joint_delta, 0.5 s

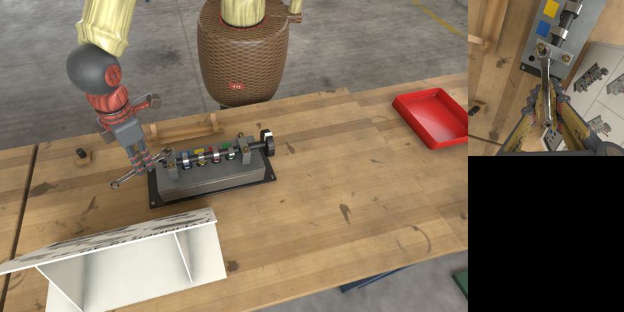R joints 15 31 27 72 0 50 27, 688 -177 148, 1 0 -100, 67 74 1, 13. Torso joints 255. Base. Camera 1027 107 705, -57 -8 -82, -14 99 -1

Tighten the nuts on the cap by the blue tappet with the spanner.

R499489505513495496530487 B500500500
